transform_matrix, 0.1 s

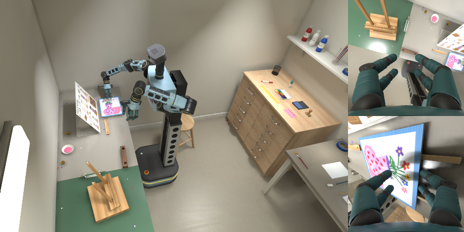R 405 -456 37, 0 59 -81, 1 -81 -59, 55, tips 19 -36 131, 19 36 131, -19 36 131, -19 -36 131. L 340 335 551, 31 0 -95, 26 -96 9, 36, tips 19 26 131, 19 -26 131, -19 -26 131, -19 26 131. Base. Camera 499 1351 1589, -30 -65 -70, -94 31 12
right matrix: 1.000 0.010 -0.002 0.405 0.010 -0.810 0.586 -0.456 0.004 -0.586 -0.810 0.037; gripper: 0.055; thumb: 0.019 -0.036 0.131; index: 0.019 0.036 0.131; middle: -0.019 0.036 0.131; ring: -0.019 -0.036 0.131
left matrix: 0.916 0.256 0.308 0.340 0.270 -0.963 -0.003 0.335 0.296 0.086 -0.951 0.551; gripper: 0.036; thumb: 0.019 0.026 0.131; index: 0.019 -0.026 0.131; middle: -0.019 -0.026 0.131; ring: -0.019 0.026 0.131
base: 0.000 0.000 0.000

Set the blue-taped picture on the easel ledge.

right matrix: 1.000 0.007 -0.006 0.405 0.009 -0.773 0.635 -0.446 -0.001 -0.635 -0.773 0.038; index: 0.019 0.035 0.131; middle: -0.019 0.035 0.131
left matrix: 0.916 0.256 0.308 0.340 0.270 -0.963 -0.004 0.335 0.296 0.087 -0.951 0.551; index: 0.019 -0.027 0.131; middle: -0.019 -0.026 0.132
